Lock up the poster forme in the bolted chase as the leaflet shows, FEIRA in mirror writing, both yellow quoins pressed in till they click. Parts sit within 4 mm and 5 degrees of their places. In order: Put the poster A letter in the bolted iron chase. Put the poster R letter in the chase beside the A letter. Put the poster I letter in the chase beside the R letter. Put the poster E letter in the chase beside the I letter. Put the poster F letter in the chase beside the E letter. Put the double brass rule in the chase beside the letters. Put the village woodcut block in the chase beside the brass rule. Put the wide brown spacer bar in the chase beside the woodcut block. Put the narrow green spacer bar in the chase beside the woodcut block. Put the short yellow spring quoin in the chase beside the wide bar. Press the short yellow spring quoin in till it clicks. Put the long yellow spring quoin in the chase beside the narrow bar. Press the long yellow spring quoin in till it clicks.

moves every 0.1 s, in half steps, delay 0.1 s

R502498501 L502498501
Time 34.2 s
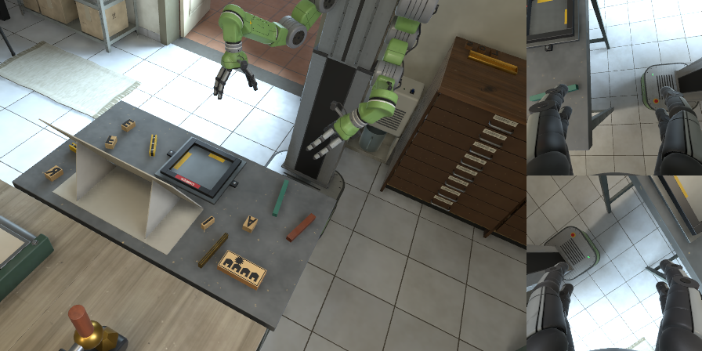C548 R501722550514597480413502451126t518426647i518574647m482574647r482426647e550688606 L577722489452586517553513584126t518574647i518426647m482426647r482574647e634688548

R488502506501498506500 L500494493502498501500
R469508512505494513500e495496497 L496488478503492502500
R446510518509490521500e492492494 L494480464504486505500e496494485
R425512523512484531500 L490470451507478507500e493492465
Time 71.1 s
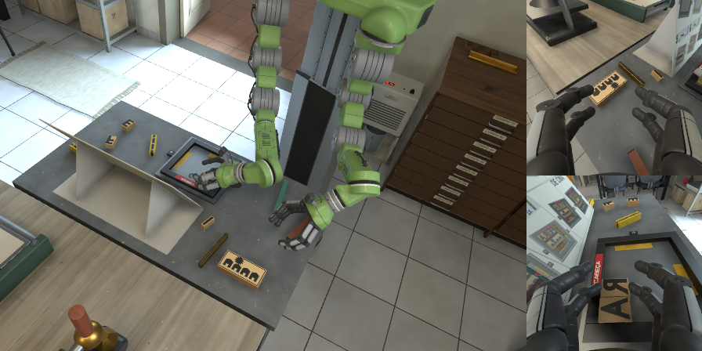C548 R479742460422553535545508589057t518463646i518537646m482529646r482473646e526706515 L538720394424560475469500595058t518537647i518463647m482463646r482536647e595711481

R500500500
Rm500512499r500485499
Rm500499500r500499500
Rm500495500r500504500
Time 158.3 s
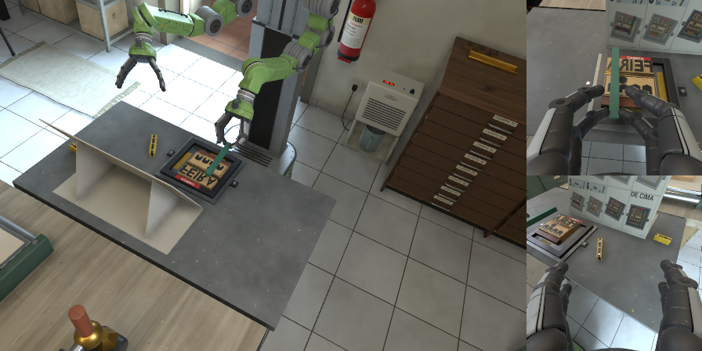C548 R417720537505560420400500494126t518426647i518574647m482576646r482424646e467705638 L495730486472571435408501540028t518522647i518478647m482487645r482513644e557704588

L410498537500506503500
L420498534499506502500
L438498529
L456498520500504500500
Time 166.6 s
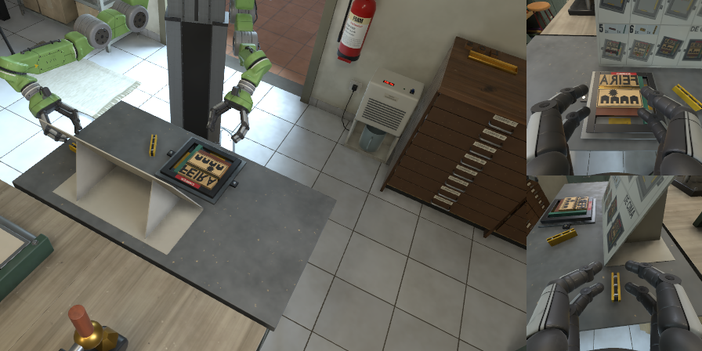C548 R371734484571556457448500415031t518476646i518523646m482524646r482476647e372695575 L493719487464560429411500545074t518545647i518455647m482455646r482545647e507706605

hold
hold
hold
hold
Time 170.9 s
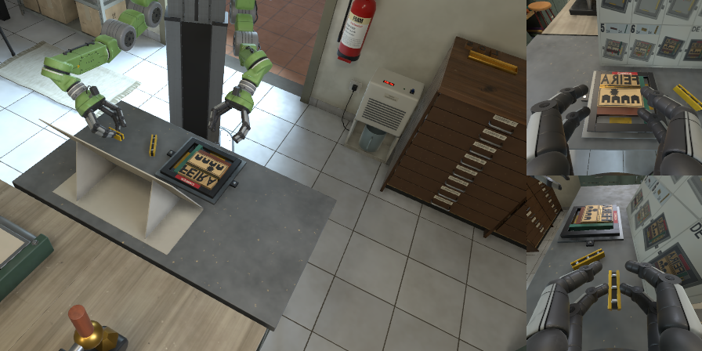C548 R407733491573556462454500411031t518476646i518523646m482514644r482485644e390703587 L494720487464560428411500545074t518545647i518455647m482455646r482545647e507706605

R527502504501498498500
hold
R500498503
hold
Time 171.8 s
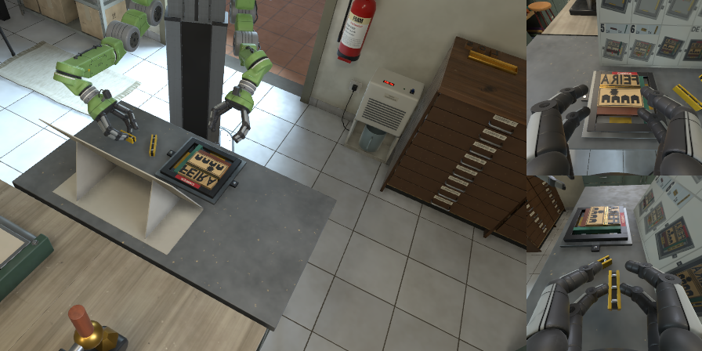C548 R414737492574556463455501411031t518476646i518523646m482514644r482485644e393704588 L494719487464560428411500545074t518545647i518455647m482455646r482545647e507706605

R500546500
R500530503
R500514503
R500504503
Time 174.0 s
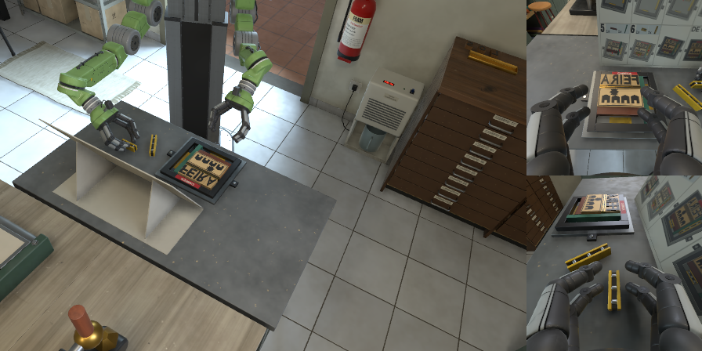C548 R414745492574556463454501411032t518476646i518524646m482525647r482475646e393708588 L494720487464560428411500545074t518545647i518455647m482455646r482545647e507706605

R490454507499502502500t500484500i500517500m500516500r500484500 L444508507
R475448514499506502500t500483500i500518500m500518500r500483500 L427512509
R454450524500514500500t500483500i500518500m500518500r500482500 L413514512
R434454531502520501500t500483500i500518500m500518500r500482500 L403514512
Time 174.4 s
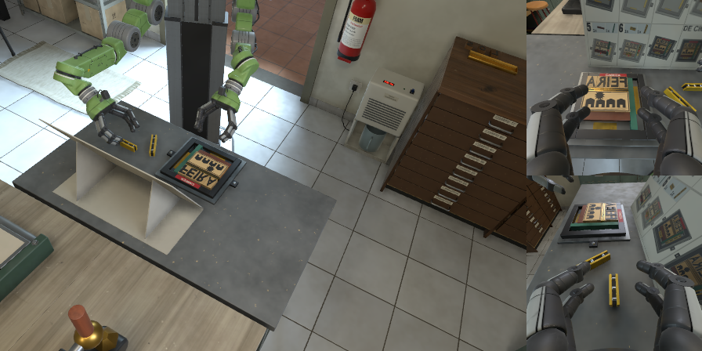C548 R411736493572556460451500413070t518456647i518543647m482543647r482457647e393705590 L481722488464560428411500545074t518545647i518455647m482455646r482545647e504707607

R420460536502522501500t500486500i500514500m500514500r500485500 L399516511
R412464541502524501500t500492500i500509500 L399516511
R409470541502526501500e491508533 L399516511e487500498
R409472541503526502500 L399518511499500502500
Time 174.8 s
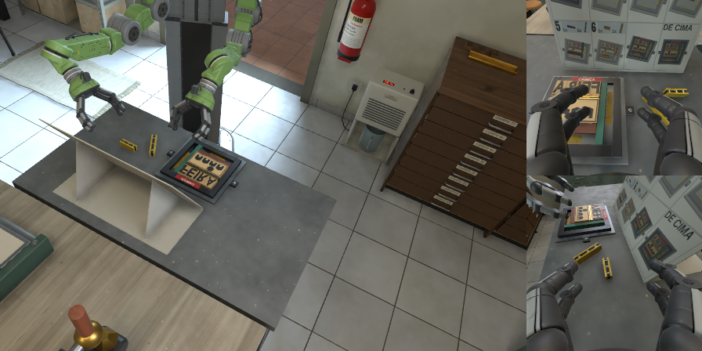C548 R393728501564557448437500422103t518440647i518559647m482559647r482441647e391703598 L459725490464560428411500545074t518545647i518455647m482455646r482545647e499708608

R408474543503526502500 L399518511
R409474541502526501500 L399514511
R415478540502524501500 L400516513
R423480536503522502500 L400516513
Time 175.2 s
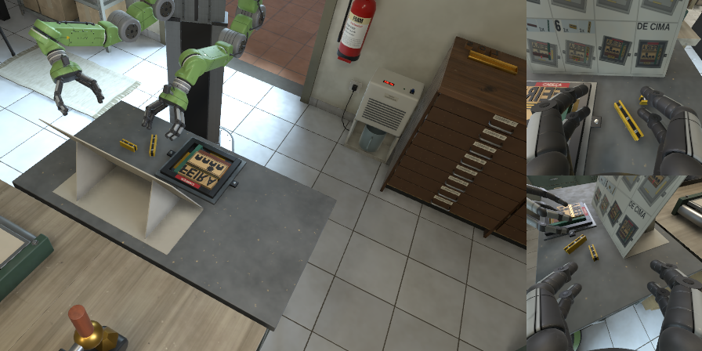C548 R373723509552559438423500436104t518440647i518560647m482559647r482440647e390704605 L437730492464560428411500545074t518545647i518455647m482455646r482545647e493708606

R439484528503516502500 L407516510
R456488520500512503500 L417512510
R479492512 L435510508
L455506508
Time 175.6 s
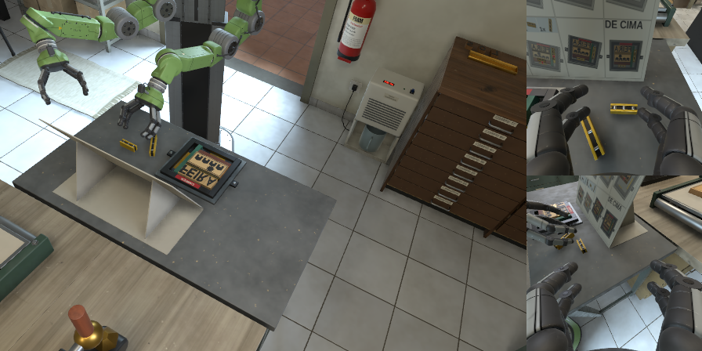C548 R361720514544560433416500445104t518440647i518560647m482559647r482440647e388702607 L416733494464560428411500545074t518545647i518455647m482455646r482545647e484707601

L478502507499500502500
R503498502
L500500503
hold
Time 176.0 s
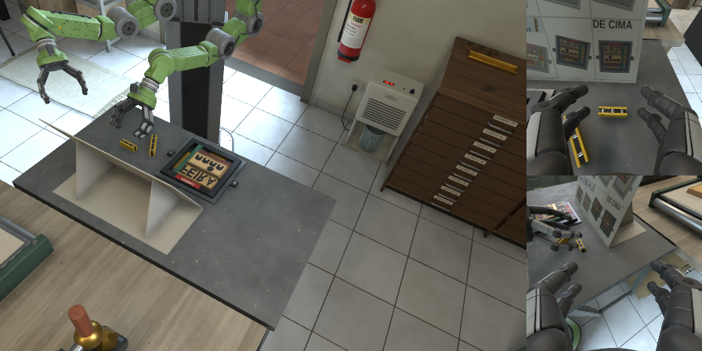C548 R361720514544560433416500445104t518440647i518560647m482559647r482440647e388702607 L413734495464559428410500545074t518545647i518455647m482455646r482545647e482707601

L502502501
L502514497498502499500
L501528491
R502498501 L501536488499502502500
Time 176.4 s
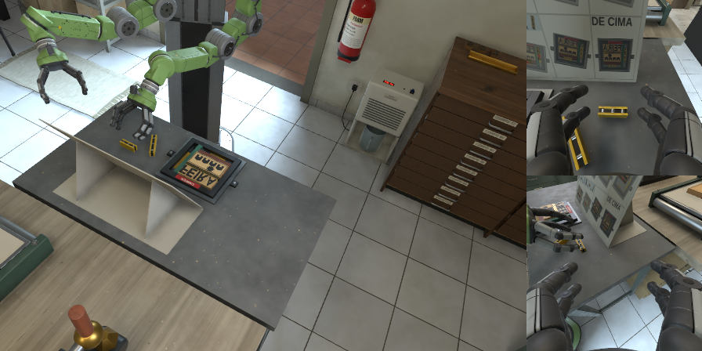C548 R361720514544560433416500445104t518440647i518560647m482559647r482440647e388702607 L413736494464559428411501545074t518545647i518455647m482455646r482545647e482708601

L498540489
L497536490
L497526493
L498512499
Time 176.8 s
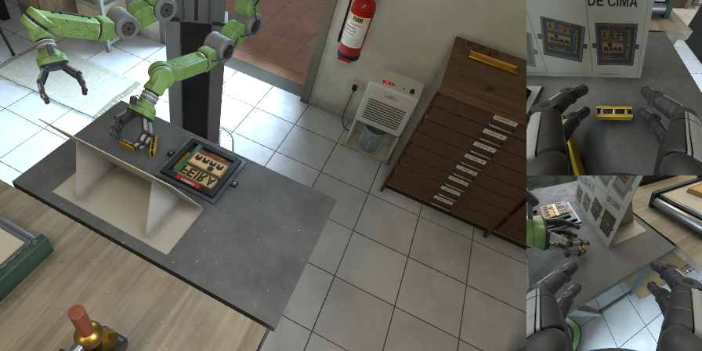C548 R361720514544560433416500445104t518440647i518560647m482559647r482440647e388702607 L412744491463559428411500546074t518545647i518455647m482455646r482545647e482710599

L500504503
hold
hold
Lm500509500r500491500
Lm500515501r500484501
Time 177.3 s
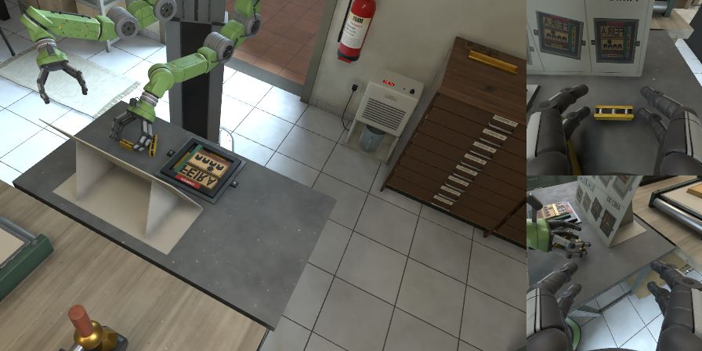C548 R361720514544560433416500445104t518440647i518560647m482559647r482440647e388702607 L412745491463559428411500546074t518545647i518455647m482455646r482545647e481710599

Lm500521497r500479497
Lm500521496r500479496
Lm500521496r500479496
Lm500521496r500479496
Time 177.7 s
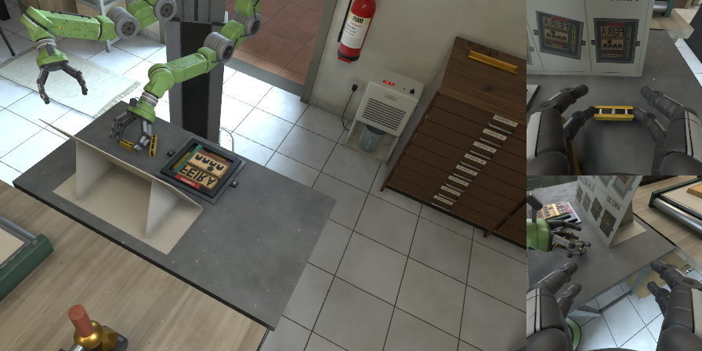C548 R361720514544560433416500445104t518440647i518560647m482559647r482440647e388702607 L412745491463559428411500546074t518545647i518455647m482465647r482535647e481710599

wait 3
L502484501
L503470502
L506458502
L513454502
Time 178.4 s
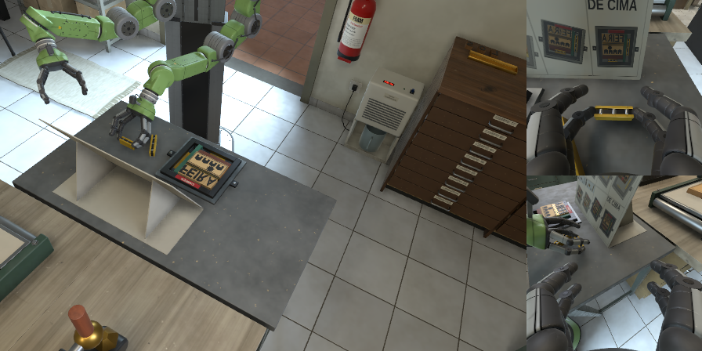C548 R361720514544560433416500445104t518440647i518560647m482559647r482440647e388702607 L412742491463559428411500546074t518545647i518455647m482465647r482535647e481709599

L533456499
L554466499
L577476498
L587482498
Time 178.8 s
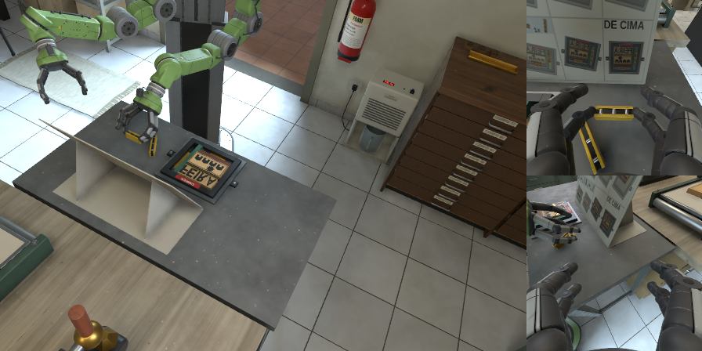C548 R361720514544560433416500445104t518440647i518560647m482559647r482440647e388702607 L420734491463558428411500546074t518545647i518455647m482465647r482535647e485708600

L597488498
L603492497
L607496495
L607496495
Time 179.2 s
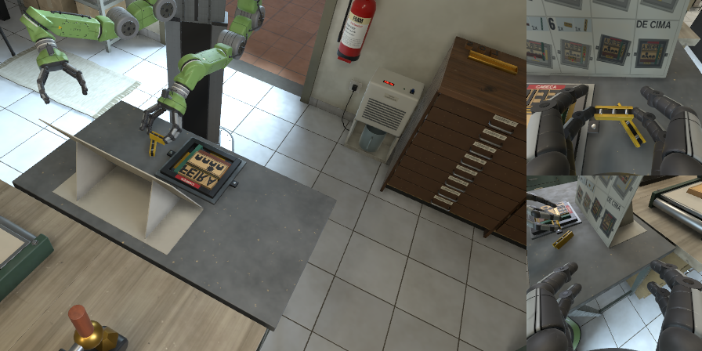C548 R361720514544560433416500445104t518440647i518560647m482559647r482440647e388702607 L441732490462558428411500546074t518545647i518455647m482465647r482535647e493709605

L607498498
L607498498
L608500496
L607498495
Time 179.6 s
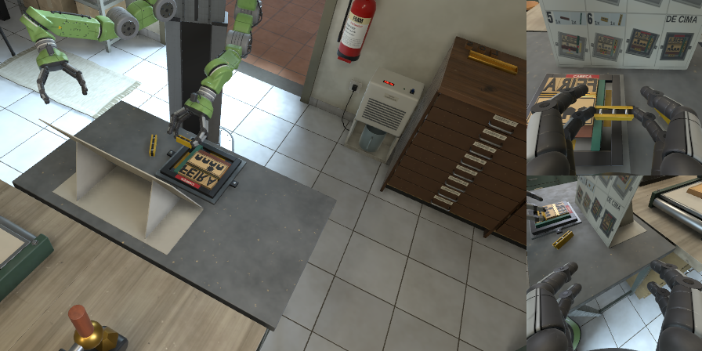C548 R361720514544560433416500445104t518440647i518560647m482559647r482440647e388702607 L464731488462558428411500546074t518545647i518455647m482465647r482535647e499710608

L598500496
L590498498
L572500499
L552498500
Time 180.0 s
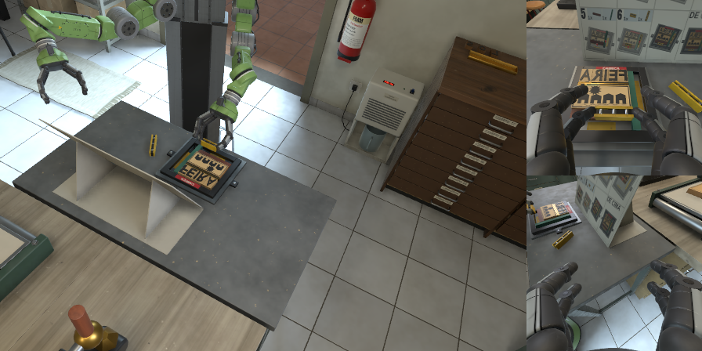C548 R361720514544560433416500445104t518440647i518560647m482559647r482440647e388702607 L484732487462558428411500546074t518545647i518455647m482465647r482535647e504710608

L529498501
hold
hold
hold
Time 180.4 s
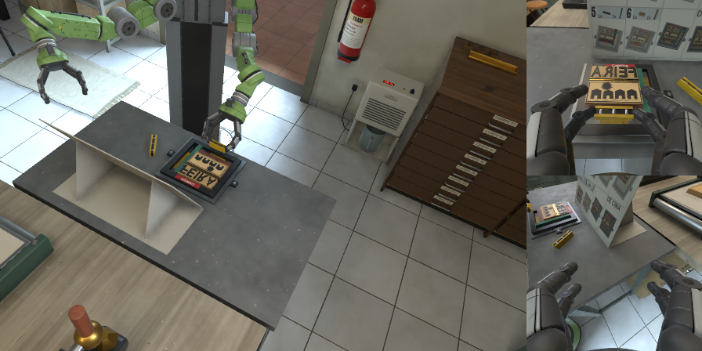C548 R361720514544560433416500445104t518440647i518560647m482559647r482440647e388702607 L489732487463558428411500546074t518545647i518455647m482465647r482535647e505710608

L499510502
L499522502
L500526503
L502526504
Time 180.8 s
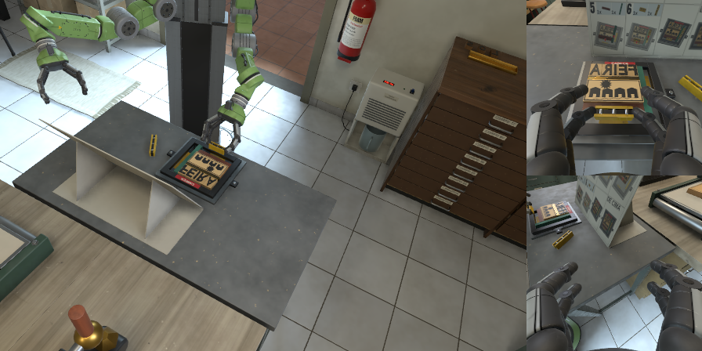C548 R361720514544560433416500445104t518440647i518560647m482559647r482440647e388702607 L489735487463558428411500546074t518545647i518455647m482465647r482535647e505710608

L500522503
L500520503
L500512500
L500508497
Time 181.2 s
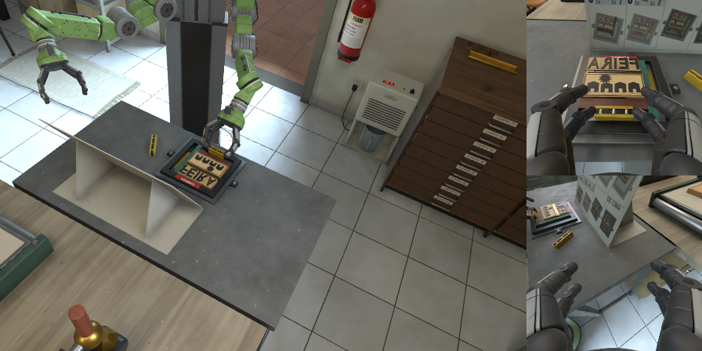C548 R361720514544560433416500445104t518440647i518560647m482559647r482440647e388702607 L489740487463559428411500546074t518545647i518455647m482465647r482535647e505712609

L500512497
L500518500
L500512503
hold
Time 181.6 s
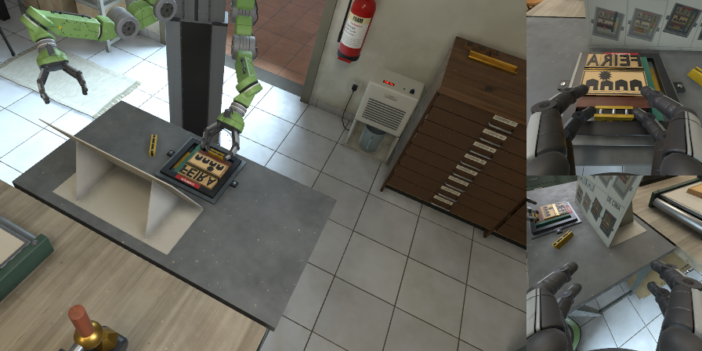C548 R361720514544560433416500445104t518440647i518560647m482559647r482440647e388702607 L488742486463558428411500546074t518545647i518455647m482465647r482535647e505713608

L500502500
hold
Lm500495500r500505500
Lm500484500r500516500
Lm500480499r500520499
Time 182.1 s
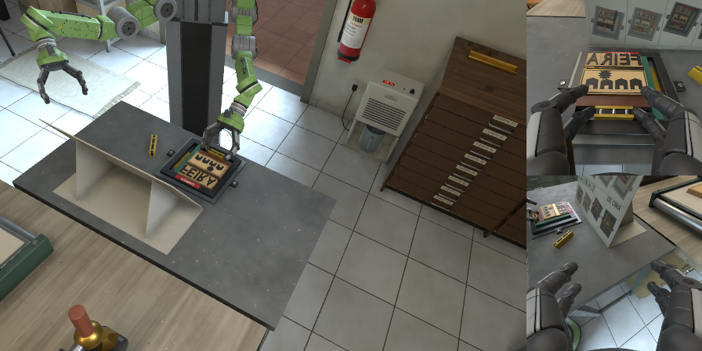C548 R361720514544560433416500445104t518440647i518560647m482559647r482440647e388702607 L489743487463559428411500546074t518545647i518455647m482465647r482536647e505713608

Lm500478499r500522498
Lm500482498r500515498
L500500500500500500500m500494500r500497500
Lm500505501r500487501
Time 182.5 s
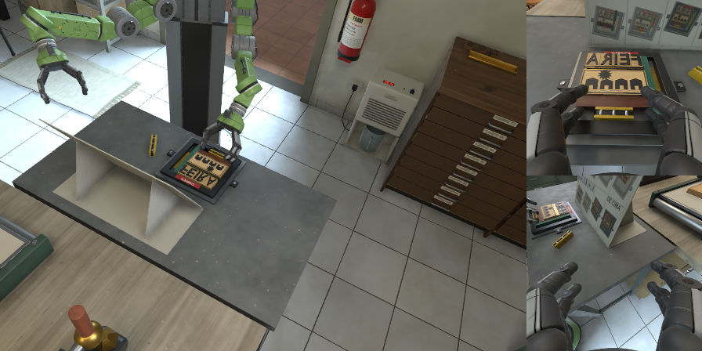C548 R361720514544560433416500445104t518440647i518560647m482559647r482440647e388702607 L488743486463559428411500546074t518545647i518455647m482443646r482559646e505713608

Lm500505501r500486501
Lr500481501
Lm500502500r500481500
Lr500482500
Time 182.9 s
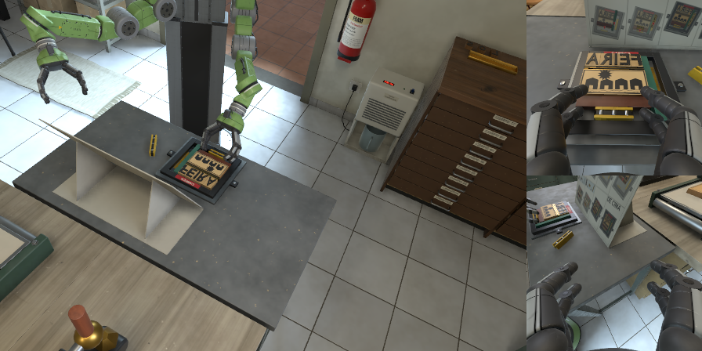C548 R361720514544560433416500445104t518440647i518560647m482559647r482440647e388702607 L488743487463559428411500546074t518545647i518455647m482445646r482546647e505713608

Lr500486500
Lr500496501
L501498498r500504502
L501478498r500513501
